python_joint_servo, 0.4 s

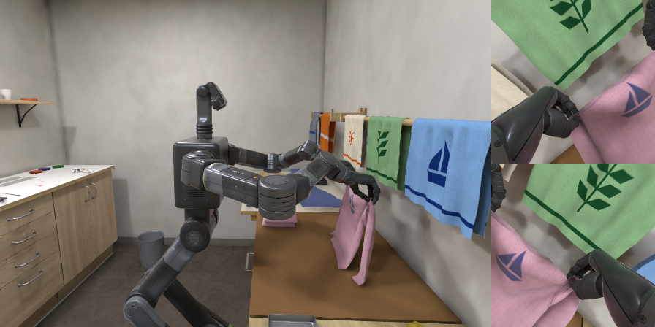R joints 84 43 -79 105 -144 61 -118, 601 -134 1076, 39 8 -92, 90 16 40, 0, tips 14 49 120, 22 58 125, 4 58 126, -13 52 122, -28 54 109. L joints 70 35 -60 104 30 -71 52, 600 111 1077, 39 -7 -92, -90 15 -40, 0, tips 16 -44 122, 21 -59 125, 4 -59 124, -13 -55 122, -28 -57 109. Torso joints 323. Base. Camera 238 -1155 1390, -6 98 -18, 100 6 -1
right.servo_j([1.467, 0.753, -1.374, 1.831, -2.513, 1.064, -2.068])
right.gripper.move(0.000)
right.move_thumb(0.014, 0.049, 0.120)
right.move_index(0.022, 0.058, 0.125)
right.move_middle(0.004, 0.058, 0.126)
right.move_ring(-0.013, 0.052, 0.122)
right.move_little(-0.028, 0.054, 0.109)
left.servo_j([1.222, 0.616, -1.042, 1.819, 0.525, -1.236, 0.901])
left.gripper.move(0.000)
left.move_thumb(0.016, -0.044, 0.122)
left.move_index(0.021, -0.059, 0.125)
left.move_middle(0.004, -0.059, 0.124)
left.move_ring(-0.013, -0.055, 0.122)
left.move_little(-0.028, -0.057, 0.109)
torso.move(0.323)
base.move(0.000, 0.000, 0.000)

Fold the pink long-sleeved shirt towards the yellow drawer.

right.servo_j([1.509, 0.798, -1.337, 1.898, -2.520, 1.083, -2.060])
right.move_thumb(0.020, 0.076, 0.103)
right.move_index(0.020, 0.035, 0.115)
right.move_middle(0.005, 0.045, 0.120)
right.move_little(-0.027, 0.054, 0.109)
left.servo_j([1.275, 0.620, -1.032, 1.880, 0.501, -1.270, 0.938])
left.move_thumb(0.016, -0.049, 0.120)
left.move_index(0.021, -0.053, 0.123)
left.move_middle(0.004, -0.058, 0.124)
left.move_little(-0.028, -0.058, 0.109)
